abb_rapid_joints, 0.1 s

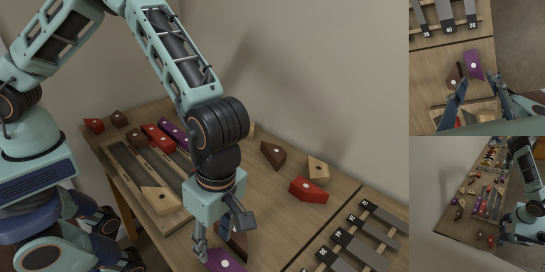R joints 34 49 -48 92 41 59 -9, 250 -488 86, -1 2 -100, -100 -9 1, 54. Torso joints 383. Base. Camera 75 -695 537, 50 65 -57, 78 -62 -3
MoveAbsJ [33.5,49.0,-48.2,91.7,40.6,59.4,-9.2], vmax, fine, tool0;
g_MoveTo 54.0;
Set_torso [382.9];
Set_base [0.0,0.0,0.0];

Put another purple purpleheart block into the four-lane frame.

MoveAbsJ [37.0,52.0,-46.7,86.6,41.4,60.1,-9.9], vmax, fine, tool0;
Set_base [-0.2,0.0,0.0];
